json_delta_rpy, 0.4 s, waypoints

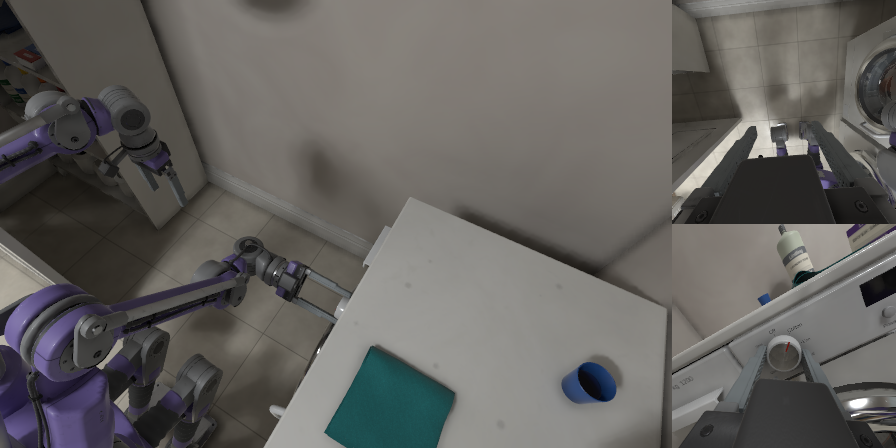R 405 -426 777, 0 -100 0, -83 0 -55, 50. L 426 51 831, 0 0 -100, 0 -100 0, 80. Camera 123 -547 1527, 51 26 -82, 49 -87 3

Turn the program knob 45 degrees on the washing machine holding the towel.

{"right": {"position": {"x": -0.8, "y": 0.5, "z": 0.0}, "rotation": {"roll": -0.1, "pitch": -0.4, "yaw": 0.0}, "grip": 0.85}, "left": {"position": {"x": -0.1, "y": 0.1, "z": 0.1}}}
